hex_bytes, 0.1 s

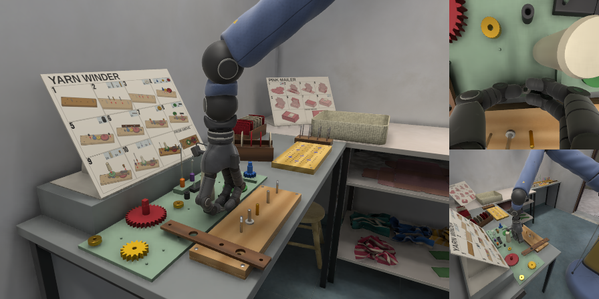R -11 362 671, 0 100 0, 61 0 79, 5, tips 0 -15 158, 15 12 159, -15 14 160. Base. Camera 373, 0 29 96, 100 0 0

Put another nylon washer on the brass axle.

7EE7F97A67FF7FE838FD7800800800800800800800800800800800800
